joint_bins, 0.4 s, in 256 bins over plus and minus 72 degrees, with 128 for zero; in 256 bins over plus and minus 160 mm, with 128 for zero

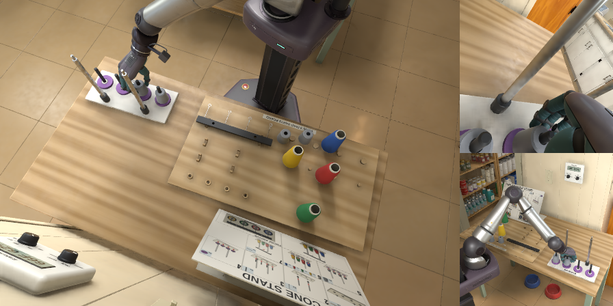R joints -7 56 -49 104 110 43 -101, 553 -215 67, 1 1 -100, 99 -15 1, 32, tips 14 23 124, 21 70 125, 4 71 125, -12 65 122, -28 68 110. Torso joints 755. Base. Camera 764 361 871, -27 -20 -94, -65 76 2

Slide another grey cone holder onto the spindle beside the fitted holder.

128 129 129 128 130 127 127 85 127 116 130 128 135 129 128 133 129 128 128 128 128 129 128 128 128 128 128
